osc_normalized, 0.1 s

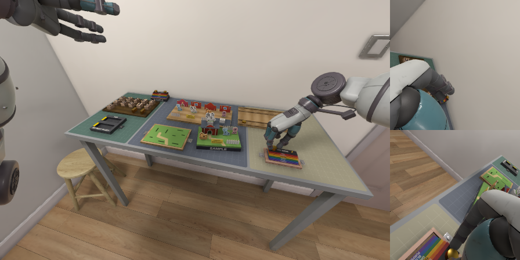R 709 -251 49, -1 -2 -100, -17 99 -2, 5, tips 21 39 153, 24 76 155, 9 54 85. L 657 299 446, 76 -62 -21, -54 -77 33, 119, tips 21 14 152, 30 -130 154, 6 -130 154. Base. Camera 250 12 454, 78 11 -62, 14 -99 0

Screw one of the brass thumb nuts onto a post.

[0.000, 0.000, 0.000, -0.001, -0.005, -0.244, 1.00, 0.000, 0.000, 0.000, 0.000, 0.000, 0.000, 0.000, 0.000, 0.000, 0.000, 0.000, 0.000, 0.000, 0.000, 0.000, -1.00, 0.000, 0.000, 0.000, 0.000, 0.000, 0.000, 0.000, 0.000, 0.000, 0.000, 0.000, 0.000]
